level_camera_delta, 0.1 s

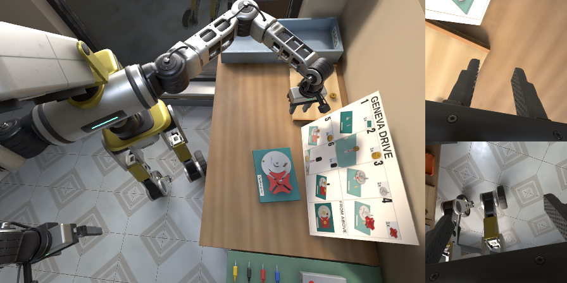R -435 589 -34, 0 100 0, -91 0 -42, 110. L 258 709 419, 0 100 0, -99 0 -13, 40. Base. Camera 824, -9 92 39, 99 10 0

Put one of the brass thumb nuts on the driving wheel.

R500500500 L516500550500500500500 B500500500
